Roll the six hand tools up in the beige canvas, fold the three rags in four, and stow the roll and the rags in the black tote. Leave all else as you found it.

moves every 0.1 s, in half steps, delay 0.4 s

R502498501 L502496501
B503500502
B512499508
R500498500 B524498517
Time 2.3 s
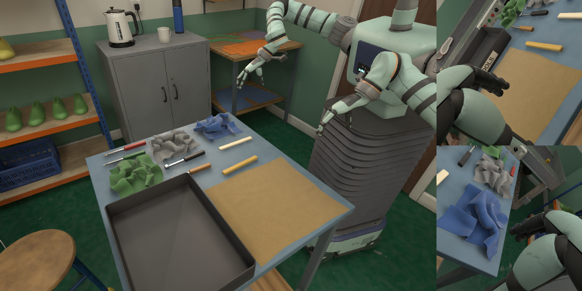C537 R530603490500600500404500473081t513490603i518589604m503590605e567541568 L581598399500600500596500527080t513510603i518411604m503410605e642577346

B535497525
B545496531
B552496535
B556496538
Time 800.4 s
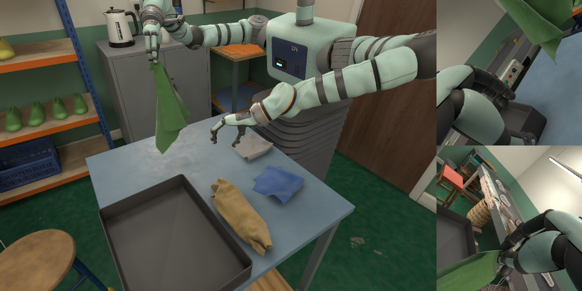C537 R452553419500593463499463407000t513543603i518554604m504533602e470560515 L501602390466594499594534503045t513490605i518432605m503432606e602536374

hold
L501498506504500500500t500497500i500502500m500502500
L500498507509498501500t500495499i500503500
L497498508513498498500t501486498i500509499m500505499
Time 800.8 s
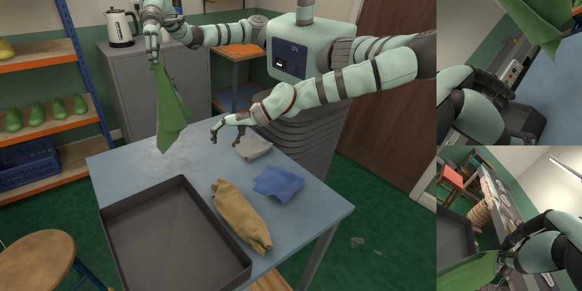C537 R452553419500593463499463407000t513543603i518554604m504533602e470560515 L501602390466594499594534503045t513490605i518432605m503432606e602536374

L496498510518498497500t500497500i500502500m500502500
L494498513524498499500t500503501i500499501m500500499
L495500516530498497500i500497501m500499500
L494502517533496497500m500499500
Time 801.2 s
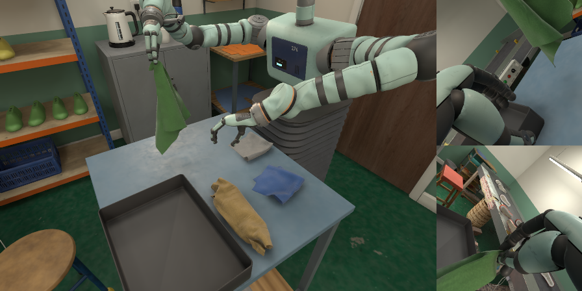C537 R452553419500593463499463407000t513543603i518554604m504533602e470560515 L501602391466594503594534506040t513486604i518434605m503434606e602537374

L494502517533496497500
L494502517533496497500
L494502517533496499500
L494502517533496499500
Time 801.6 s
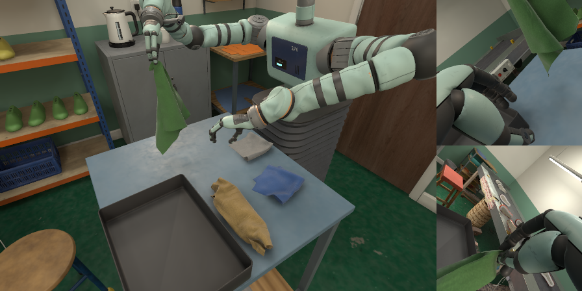C537 R452553419500593463499463407000t513543603i518554604m504533602e470560515 L499603394467592521594530514038t513486605i518435606m503435605e600536374

L494502517533496497500
L494502517533496497500
L496504518533496497500
L496504518533496497500
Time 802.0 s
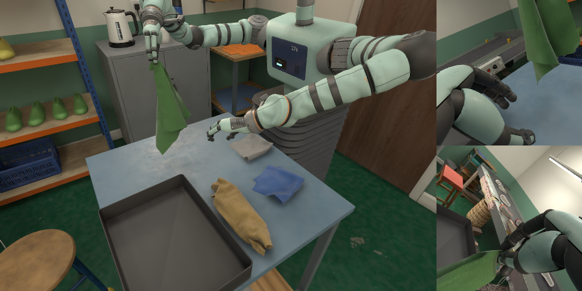C537 R452553419500593463499463407000t513543603i518554604m504533602e470560515 L498604398468584543594524524039t513486605i518435606m503434605e597537374

L496504518533496499500e484524495
L496504518532496498500e484526495
L494504517530496497500
L495502516527498498500
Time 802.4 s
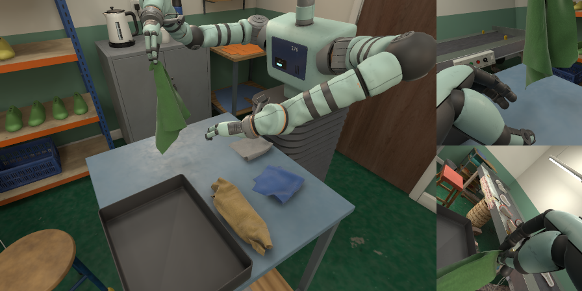C537 R452553419500593463499463407000t513543603i518554604m504533602e470560515 L496605402468572562594514531039t513486605i518435606m503434605e593537374

L497500512522498499500
L498500511514498500500
L499498509509498501500
L501498506504500500500
